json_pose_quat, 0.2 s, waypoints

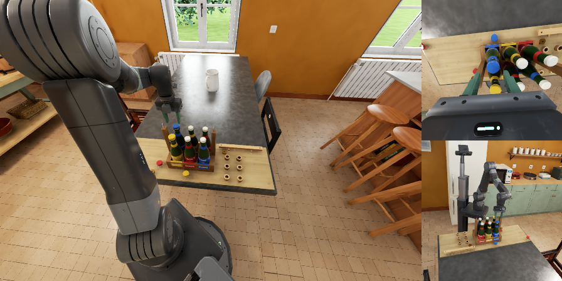R 392 -353 299, 0 0 -100, -82 -57 0, 52. Base. Head -49 48. Camera -117 -61 763, 44 -50 -74, -75 -66 0
{"arm": {"position": [0.392, -0.353, 0.299], "rotation": [0.000, 0.886, -0.464, 0.002], "gripper": 0.052}, "base": [0.000, 0.000, 0.000], "head": [-0.853, 0.838]}

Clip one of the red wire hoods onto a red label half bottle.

{"arm": {"position": [0.394, -0.323, 0.332], "rotation": [0.000, 0.867, -0.499, 0.001]}, "head": [-0.850, 0.837]}
